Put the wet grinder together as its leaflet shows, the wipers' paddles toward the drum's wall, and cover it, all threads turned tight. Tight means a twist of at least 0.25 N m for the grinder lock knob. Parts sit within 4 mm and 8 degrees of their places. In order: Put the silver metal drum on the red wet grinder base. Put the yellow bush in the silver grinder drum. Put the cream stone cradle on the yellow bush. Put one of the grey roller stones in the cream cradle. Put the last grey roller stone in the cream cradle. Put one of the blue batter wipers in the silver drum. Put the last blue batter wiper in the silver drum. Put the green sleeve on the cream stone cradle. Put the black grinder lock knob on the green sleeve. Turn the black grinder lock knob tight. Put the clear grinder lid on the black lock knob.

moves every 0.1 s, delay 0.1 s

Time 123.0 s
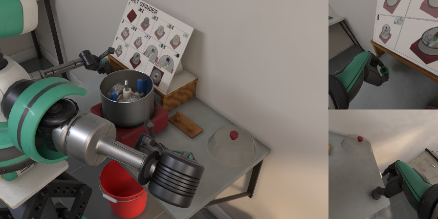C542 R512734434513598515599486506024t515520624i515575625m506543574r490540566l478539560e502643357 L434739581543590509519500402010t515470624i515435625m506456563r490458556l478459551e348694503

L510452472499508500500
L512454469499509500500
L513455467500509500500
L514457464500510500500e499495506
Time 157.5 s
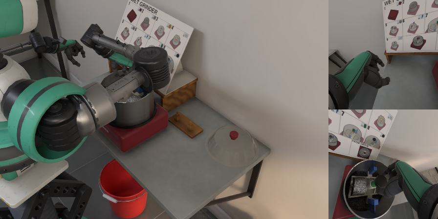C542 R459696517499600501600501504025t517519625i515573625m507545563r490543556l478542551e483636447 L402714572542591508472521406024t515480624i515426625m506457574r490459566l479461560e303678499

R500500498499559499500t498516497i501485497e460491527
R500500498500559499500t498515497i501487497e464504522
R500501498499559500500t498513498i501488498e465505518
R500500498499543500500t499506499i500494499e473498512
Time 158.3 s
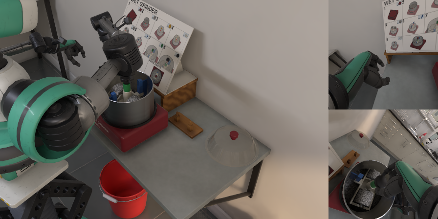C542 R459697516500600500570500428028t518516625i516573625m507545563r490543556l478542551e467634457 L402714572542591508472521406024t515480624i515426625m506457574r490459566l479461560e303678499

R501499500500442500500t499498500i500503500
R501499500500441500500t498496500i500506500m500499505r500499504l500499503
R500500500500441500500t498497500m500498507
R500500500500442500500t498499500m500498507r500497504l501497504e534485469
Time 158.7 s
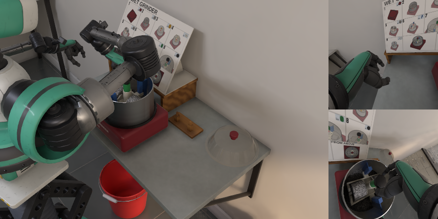C542 R459697517500600500599500512034t516512625i516579625m507544567r490542559l478541554e483630447 L402714572542591508472521406024t515480624i515426625m506457574r490459566l479461560e303678499

R500500499500442500500t499501500m500500506r500499505l501499504
R500500499500442501500m500501504l501499504e533491461
R500499500500442501500m500501503r500501503
R500499500501442501500r500500502l500500502e526499461
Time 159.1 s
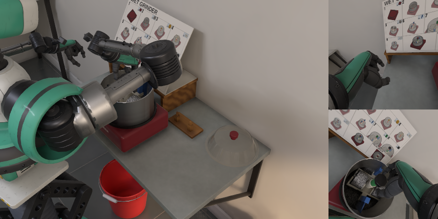C542 R459697516501600499559500581034t515513625i516580625m506544573r490541564l479539558e496626432 L402714572542591508472521406024t515480624i515426625m506457574r490459566l479461560e303677499

R500501499500443501500
R500499500500448502500e515501473
R501499501500454502500r500500501
R501499501501459502500 L500500500
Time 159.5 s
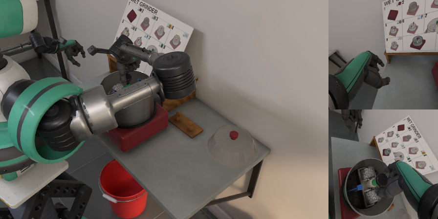C542 R459697516501600499496501600034t515513625i515581625m506544574r490540565l479539559e502626422 L402714572542591508472521406024t515480624i515426625m506457574r490459566l479461560e303678499

R501499502501461502500
R501499502500461501500
R501499501500460501500e499538507
R500499501500456501500
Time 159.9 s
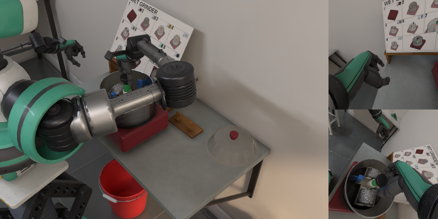C542 R459697516501600500443501582034t515513625i516581625m506544574r490540566l479539559e503632420 L402714572542591508472521406024t515480624i515426625m506457574r490459566l479461560e303678499

R501501500500450501500
R500499501500445501500
R499500500500442501500
R499500501500441500500t500505500i500495500
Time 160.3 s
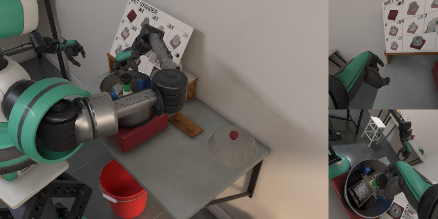C542 R459697516500600501401500515034t515513625i516581625m506544574r490540566l479539559e495645434 L402714572542591508472521406024t515480624i515426625m506457574r490459566l479461560e303678499

R499500501500441500500e451496552
R499499500499453500500t500505500i500495500
R499498500499475499500t500505500i500495500
Rt501512498i501488498m500500499r500500499l500500499
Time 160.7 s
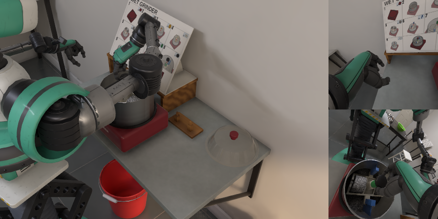C542 R459697516499600500411499454027t516518625i515575625m506544574r490540566l479539559e480644449 L402714572542591508472521406024t515480624i515426625m506457574r490459566l479461560e304678499

Rt501529492i503473492m500500497r500500497l500500498
Rt503539486i505464486l501500497
R500499500500502499500t502530490i504471490m500500497r500500497
R499499500500504499500t502524493i504476493m500500497r500500497l501501497
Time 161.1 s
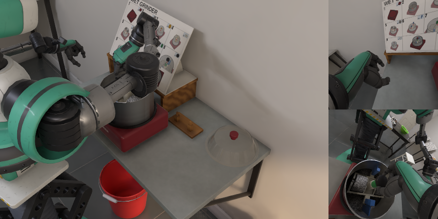C542 R459697516500600500411500454023t516521624i514573625m507544571r490540563l479539557e480644450 L402714572542591508472521406024t515480624i515426625m506457574r490459566l479461560e303678499

R500500500500517500500t501518495i503481495m500500497r500500497
R500500500500538500500t500514497i501486497m500500497r500500497l500500498e535503469
R501500499500553500500t500512498i501489498m500500497r500500497l500500498
R501500499500558500500t500510498i501490498m500500497l500500498
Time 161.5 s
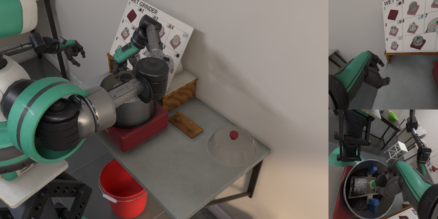C542 R459697516501600500400501497024t515520624i516573625m507544567r490540559l479540554e491645439 L402714572542591508472521406024t515480624i515426625m506457574r490459566l479461560e303678499

R501500500500558500500t501511498m500500497r500501498l500501498e535494452
R501500500501557500500t502514497i501484497
R501500499501553500500t502521495i502477494m500501498l500501499
R501500499501548500500t502524494i502475493r499501499l500501499e513478475
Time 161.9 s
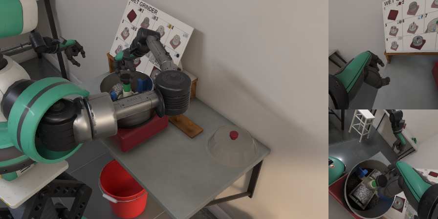C542 R459697516501600499427501569023t515521624i516574625m507544564r491541557l479541552e503641423 L402714572542591508472521406024t515480624i515426625m506457574r490459566l479461560e303678499

R502500499500545500500t502523494
R502501499500543500500t503521494i503477494r499501499
R502501499500543499500t502520495i502478495r500501499e499489501
R502501499500544499500t502518496i502479495
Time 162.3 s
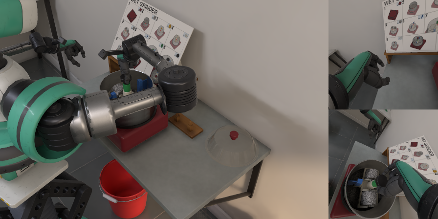C542 R458697517500600500472500596023t516522624i516574625m507545563r490542556l478542551e504635419 L402714572542591508472521406024t515480624i515426625m506457574r490459566l479461560e303678499

R502501499500549499500
R503501499499555499500t502517496i502479495
R503501499499559499500t501516496r500501500e479499537
R502501498499560499500t500516496i502480495
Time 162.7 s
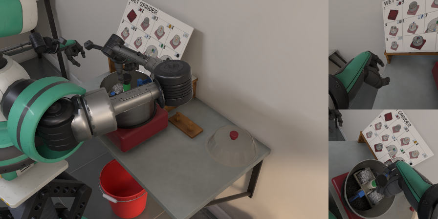C542 R458697517499600500541501591023t517522624i516575625m507545563r490542556l478542551e502634425 L402714572542591508472521406024t515480624i515426625m506457574r490459566l479461560e304678499

R502501498499560498500t499517496e469502542
R502501498499559498500i501479495
R502500498499559499500t498520495i501478495e464510537
R501501497499559499500t498522494i501478494e461501535
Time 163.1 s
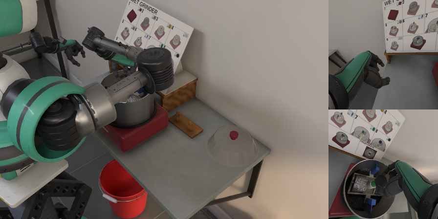C542 R459697517499600501595500531024t518520624i516573625m507545563r490543556l478542551e490635441 L402714572542591508472521406024t515480624i515426625m506457574r490459566l479461560e304677499

R501501497498559499500t498522495i502479495e458487532
R501500498499559499500t498521495i502481495
R500500498500559500500t498520496i502483496e465504520
R500500497499557500500t499516497i501486497e465500517
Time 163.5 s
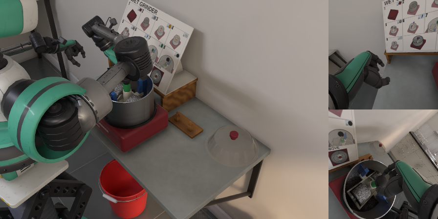C542 R459697517500600501581500441024t517519624i516572625m507545563r490543556l478542551e471635455 L402714572542591508472521406024t515480624i515426625m506457574r490459566l479461560e303678499

R500500498499538500500t500507499i500494499
R500500498500512500500t500501500i499501500
R500501498500481501500t501500500i500502500e513502494
R500501498500457501500t500499500i500502500e527503487
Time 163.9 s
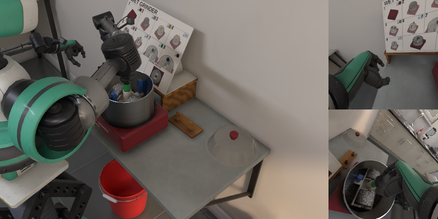C542 R459697517501600500560500420027t517517625i516573625m507545563r490543556l478542551e465635458 L402714572542591508472521406024t515480624i515426625m506457574r490459566l479461560e304678499

R500500499500444501500t499499500i500503500
R500499500500441500500t499497499i500504500m500500501
R500499500500441500500t498496499i500504500m500499505r500500503l500499501
R500501499500441500500t498498500i500503501m500498507r500498506l501498505e534483472
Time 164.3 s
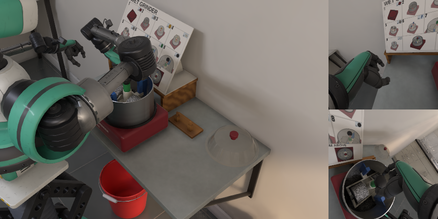C542 R459697516500600500599500484032t518514624i516577625m507545564r490543556l478542551e477633452 L402714572542591508472521406024t515480624i515426625m506457574r490459566l479461560e303678499

R500500499500441500500i499502500m500499507r500499504l500499504
R500500499500441500500t499501500i499501500m500500506r500498505l500499503e534488464
R500499500500442501500t499501500l500500502
R500500500500442501500i500501500r500498503e531496458
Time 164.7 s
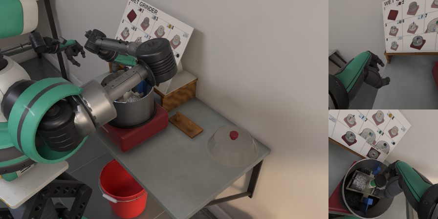C542 R459697516501600499578500563034t516513624i515579625m507543573r490541563l478540556e491627439 L402714572542591508472521406024t515480624i515426625m506457574r490459566l479461560e303678499

R501498500500442501500m500500501r500500502l500500502
R501499500500443501500r500500502e520500466
R500501500500449502500l500500502
R501499501501456502500
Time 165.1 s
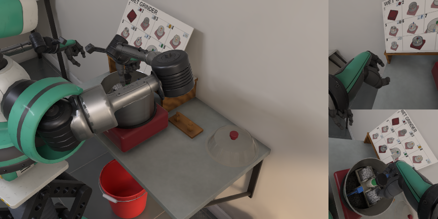C542 R459697516501600499500501600034t515513624i515581625m507543574r490540566l478540558e502627422 L402714572542591508472521406024t515480624i515426625m506457574r490459566l479461560e303678499

R501498502501460502500l501500501
R501499502501461502500
R500499501500461502500
R500499501500461501500e498537507
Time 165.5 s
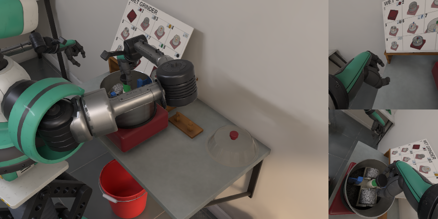C542 R459697516501600500447501585034t515513624i515581625m507543574r490540566l479540559e504633420 L402714572542591508472521406024t515480624i515426625m506457574r490459566l479461560e303678499

R500499501500456501500
R501501500500450501500
R500500500500445501500
R499500501500442500500
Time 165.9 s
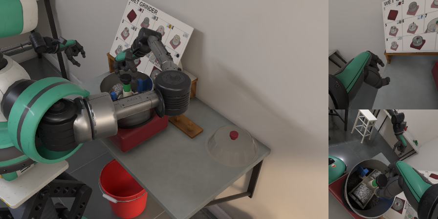C542 R459697516500600500406500533034t515513624i515581625m507543574r490540566l479540559e498645430 L402714572542591508472521406024t515480624i515426625m506457574r490459566l479461560e303678499

R499500501500441500500t500505500i500495500
R499500501500441500500e451494551
R500499500500455500500t500505500i500495500
R500497500500478499500t500504500i500495500
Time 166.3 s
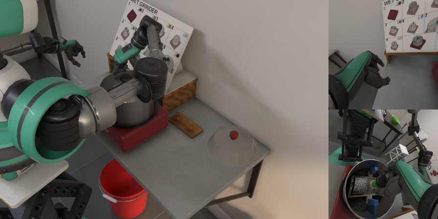C542 R459697517498600500409499458027t515517624i515576625m507543574r490540566l479540559e482644448 L402714572542591508472521406024t515480624i515426625m506457574r490459566l479461560e304678499

hold
Rt501522495i502479495m500500498r500500498l500500499
Rt503537488i505465487m500500497r500500497l500500497
Ri506465487m500500497r500500497
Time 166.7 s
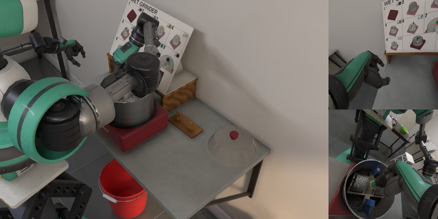C542 R459697516499600500411499454023t515520624i514573625m507543572r490540565l479540558e480644449 L402714572542591508472521406024t515480624i515426625m506457574r490459566l479461560e303678499

Rt503527492i505473491m500500497r500500497l501500498
R500500500500503499500t502522494i504478494m500500497r500500497l501501498
R500500500500510500500t501515497i503484497m500500497r500500497l501501498
R500500500500529500500t500511498i501489498m500500497r500500497l500500498
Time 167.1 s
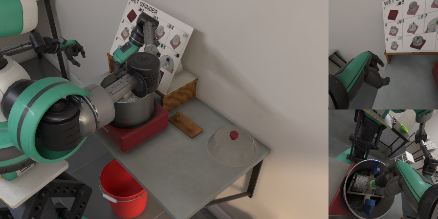C542 R459697516500600500409500459023t515520624i515573625m507543568r490540561l479541555e482644448 L402714572542591508472521406024t515480624i515426625m506457574r490459566l479461560e303678499

R501500500500547500500t501508499i501492499m500500497r500500497l500500498e541503461
R501500499500557500500t501507499i501493499m500500497l500500498
R501500499500559500500i501492499m500500497r500501498l500501498
R501501499500558500500t501511498i501487497m500501498e531491454
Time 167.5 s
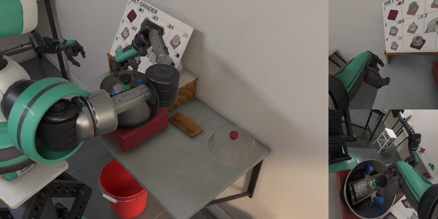C542 R459697516501600500402501520024t515520624i516574625m507544565r490540558l479541552e494645436 L402714572542591508472521406024t515480624i515426625m506457574r490459566l479461560e303678499

R501501499501555500500t502515497i501482496
R501501499501550500500t502516496i501481495m500501499r499501499
R502501499501545500500t502518496i502479495
R502501499500543500500r499501499
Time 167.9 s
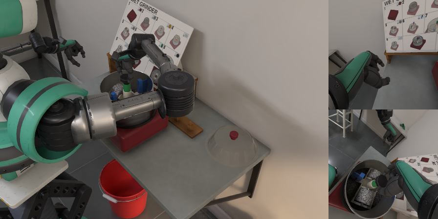C542 R459697517500600500447500585024t515521624i515574625m507545563r490541557l479541551e504638420 L402714572542591508472521406024t515480624i515426625m506457574r490459566l479461560e303678499

R502501499500543500500t502516497i503480496r500502499
R502501499499544499500i502481496
R502501498499547499500
R502502499500553499500t502514497i502481496
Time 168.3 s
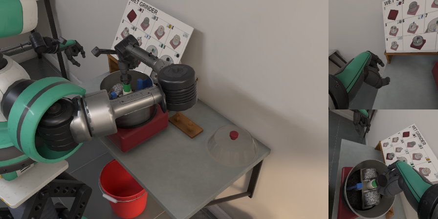C542 R458697517499600499497501600023t516522624i515575625m507545563r490543556l479541551e504634420 L402714572542591508472521406024t515480624i515426625m506457574r490459566l479461560e303678499

R502502499500557499500t501513497i502482496
R502501499499559498500t500512497e477500538
R502501499499560498500
R502501498499560498500t499515497i501480496e466506543
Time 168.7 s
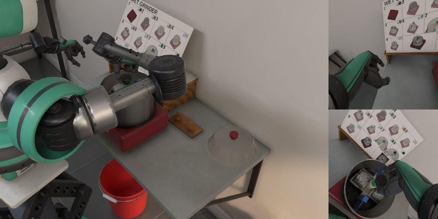C542 R459697517499600501576500565024t517520624i516574625m507545563r490543556l479541551e495634435 L402714572542591508472521406024t515480624i515426625m506457574r490459566l479461560e304677499

R502501498499560499500t500519496i502479495
R501501497498559499500t500521495i502478494e461504537
R501501497498559499500i502480495e459489532
R501501497499559499500t501520495i501481495e459489529
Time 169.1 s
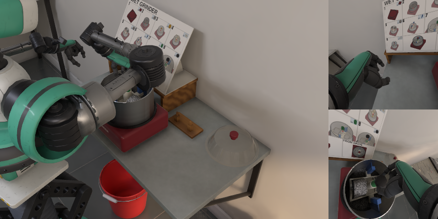C542 R459697517499600500599501488024t515519624i517572625m507545563r490543556l479541551e480635450 L402714572542591508472521406024t515480624i515426625m506457574r490459566l479461560e303678499

R500500497499559499500t503520496i501482496
R500499499500500500500t506520496i500483496
Rt510520496
L501498499
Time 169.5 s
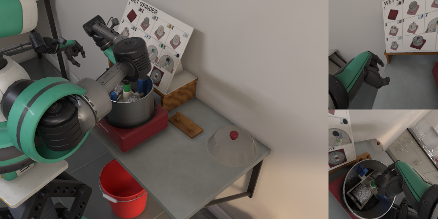C542 R459697516500600501594500467025t515519624i515572625m507545563r490543556l479541551e476634452 L402714572542591508472521406024t515480624i515426625m506457574r490459566l479461560e303678499

hold
hold
Rt503519496i502484496
R502501502500503500500t504528492i504476492
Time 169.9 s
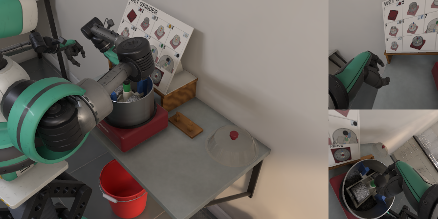C542 R459697516500600500595500468025t515519624i514572625m507545563r490543556l479541551e476634452 L402714572542591508472521406024t515480624i515426625m506457574r490459566l479461560e303678499

R502501502500506500500t505531491i505472491e494499504
R502501503500508500500t505535489i505469489
R502501503500508500500t506537488i504467488
R502501503500507500500t507536488i504468488
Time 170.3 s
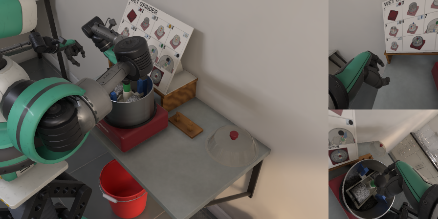C542 R459697516500600500591500459024t513520624i519572625m507545563r490543556l479541551e474634454 L402714572542591508472521406024t515480624i515426625m506457574r490459566l479461560e303678499

R502501503500507500500t508534489i501469489
R503501505501507500500t509536488i496467487
R502501504500508500500t511537488
R502501502500508500500t514534489i501469489
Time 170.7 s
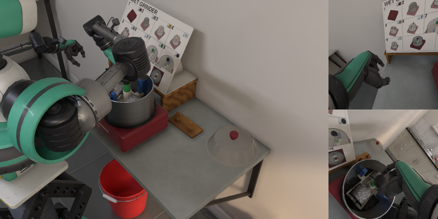C542 R459697517500600500587500451023t510520624i519571625m507545563r490543556l479541551e473635454 L402714572542591508472521406024t515480624i515426625m506457574r490459566l479461560e303678499

R502501502500508500500t515531491i499472491
R502501502501508500500t516529492i497474491
R502501502500508500500t517528492i498475492
R501501501500506500500t516526493i502479494
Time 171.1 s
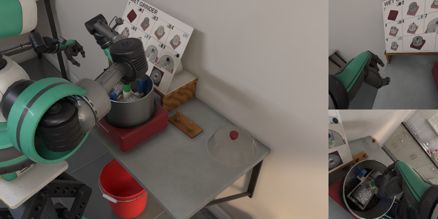C542 R459697517500600500582500443024t511519624i515572625m507545563r490543556l479541551e471636455 L402714572542591508472521406024t515480624i515426625m506457574r490459566l479461560e303678499

R501500500500498500500t515524494i502481495
R501500501
hold
hold
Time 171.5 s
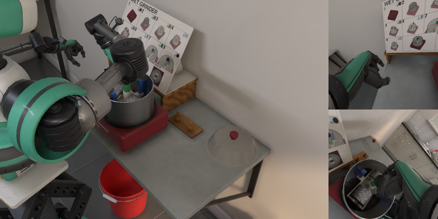C542 R459697517500600500583500444024t515519624i515572625m507545563r490543556l479541551e471636455 L402714572542591508472521406024t515480624i515426625m506457574r490459566l479461560e303678499

hold
Rt507514498i501488498
R501499500t501502500i500498500
Rt500499500i500501500
Rt500499500i500501500
Rt501499500i500502500
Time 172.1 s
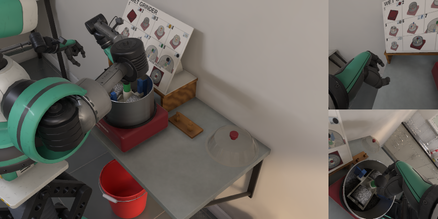C542 R459697517500600500583500443027t514517624i515574625m507545563r490543556l479541551e471636455 L402714572542591508472521406024t515480624i515426625m506457574r490459566l479461560e303678499

R500499500t501498500i500502500
R500494500t501493500i500507500m500499503r500499502l500499502
R501487500t500498500i500502500m500499505r500497503
R506482499t500501500m500500506r500497504l500498505e503486498
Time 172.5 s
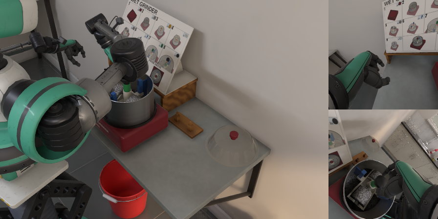C542 R459696517500600500582500443032t515514625i514577625m507544563r490543557l478541552e471636455 L402714572542591508472521406024t515480624i515426625m506457574r490459566l479461560e303678499

R513482499m500500506r500499505e506482495
R527487497t500502500m500500506r500500504l500500503e511478491
R541493494l500500503e516477487
R551500491t500501500r500500502l501500502e521483484
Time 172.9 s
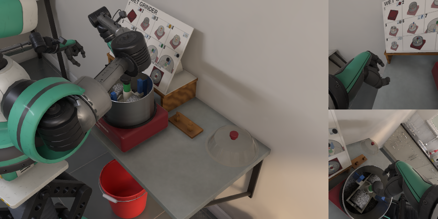C542 R464690516500600500582500443031t515515625i515577625m507544571r490540562l478539557e474629453 L402714572542591508472521406024t515480624i515426625m506457574r490459566l479461560e303678499

R554507490501499500500m500500501r500500502e525492480
R554512488502496499500r500500502l501500501
R554513487504492497500r500500502
R553516485505488497500i501500500
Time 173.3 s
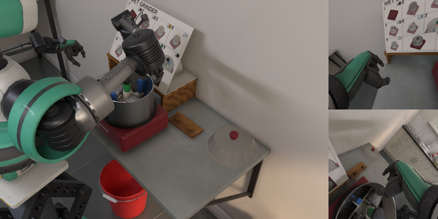C542 R489692512501600502584501446030t515515625i515577625m507544574r490540565l479539559e487625443 L402714572542591508472521406024t515480624i515426625m506457574r490459566l479461560e303677499

R552517484506486497500
R551518482507485497500
R550519482508484496500
R550521481508484497500
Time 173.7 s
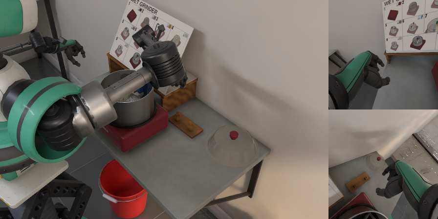C542 R507699506503599510592501462030t515515625i515577625m507544574r490540566l479539559e496626431 L402714572542591508472521406024t515480624i515426625m506457574r490459566l479461560e303677499

R549521480509483497500
R549522479509483498500e520509451
R548523478509482499500e516510452
R547524478509483499500e512515454
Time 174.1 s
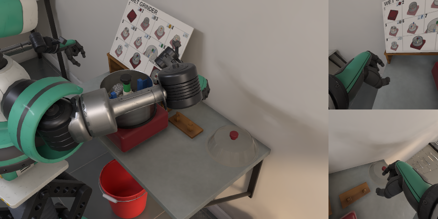C542 R528708499503598522599500485030t515515625i516577625m507544574r490540566l479539559e506629413 L402714572542591508472521406024t515480624i515426625m506457574r490459566l479461560e303677499

R547525477510483500500e509520453
R547525476509484500500
R546528475508485500500
R543526477508486500500
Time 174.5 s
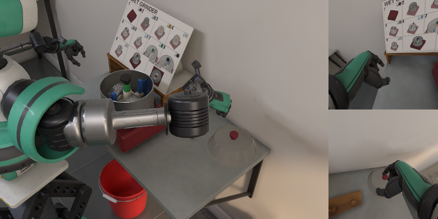C542 R549719489496594534599500512030t515516625i516577625m507544574r490540566l479539559e510638393 L402714572542591508472521406024t515480624i515426625m506457574r490459566l479461560e303678499

R539526478507488501500
R531524482505491501500
R524520486504494501500
R515515491503496500500e499511501
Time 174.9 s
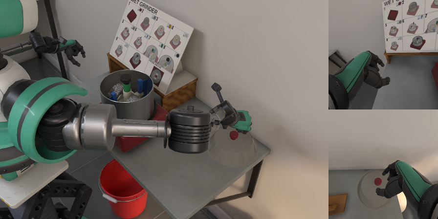C542 R563730481488591540596500528030t515516625i516577625m507544574r490540566l479539559e510643391 L402714572542591508472521406024t515480624i515426625m506457574r490459566l479461560e303678499

R509509495502498500500e499510500
R505505498
hold
R501501499
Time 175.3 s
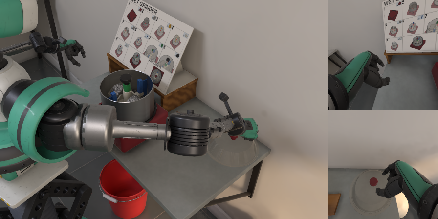C542 R566733479487590542595500530030t515516625i516577625m507544574r490540566l479539559e510645391 L402714572542591508472521406024t515480624i515426625m506457574r490459566l479461560e303677499

R500500500
hold
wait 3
R499500500
hold
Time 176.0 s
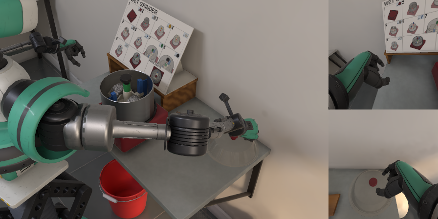C542 R566733478487590542595500530030t515516625i516577625m507544574r490540566l479539559e510645391 L402714572542591508472521406024t515480624i515426625m506457574r490459566l479461560e303677499

hold
hold
R499502503
R498505506500499500500
R496510511
